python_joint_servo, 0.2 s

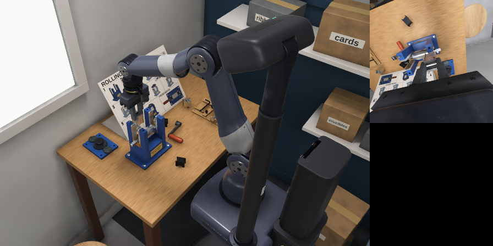R joints -10 32 79 0 70 4, 523 83 270, -1 0 -100, -10 100 0, 27. Torso joints 540. Base. Camera -315 681 1171, 51 -52 -68, -72 -69 0
arm.servo_j([-0.176, 0.554, 1.377, 0.003, 1.214, 0.076])
arm.gripper.move(0.027)
torso.move(0.540)
base.move(0.000, 0.000, 0.000)

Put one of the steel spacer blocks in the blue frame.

arm.servo_j([-0.173, 0.595, 1.350, 0.001, 1.196, 0.077])
arm.gripper.move(0.015)
